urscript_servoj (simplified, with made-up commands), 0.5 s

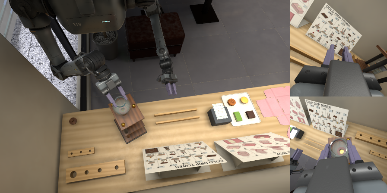R joints 18 1 -47 124 -3 -93 23, 443 77 468, 61 35 -71, 50 -87 0, 48. L joints -47 14 11 110 1 18 45, 341 382 251, 99 2 -13, 7 -89 45, 26. Torso joints 617. Base. Camera 763 146 1164, -42 7 -90, 15 99 0
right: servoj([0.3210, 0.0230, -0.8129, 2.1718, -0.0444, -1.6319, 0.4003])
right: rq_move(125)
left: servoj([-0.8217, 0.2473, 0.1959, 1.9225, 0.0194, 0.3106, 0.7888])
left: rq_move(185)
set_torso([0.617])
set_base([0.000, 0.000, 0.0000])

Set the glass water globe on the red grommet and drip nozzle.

right: servoj([0.3110, 0.0573, -0.8308, 2.1611, -0.0434, -1.5870, 0.4228])
right: rq_move(152)
